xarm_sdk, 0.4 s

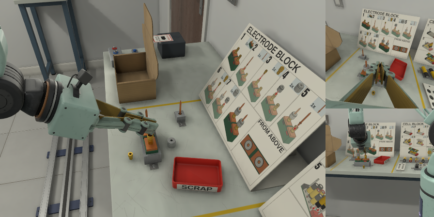R 542 -469 118, 15 -82 -56, -98 -18 0, 4. Camera 41 -412 574, 77 -15 -62, -20 -98 -1
arm.set_servo_cartesian([542.5, -468.7, 118.1, -179.8, -56.2, -80.0])
arm.set_gripper_position(20)

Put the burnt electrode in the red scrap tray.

arm.set_servo_cartesian([537.3, -474.9, 167.1, -179.9, -55.1, -79.8])
arm.set_gripper_position(0)
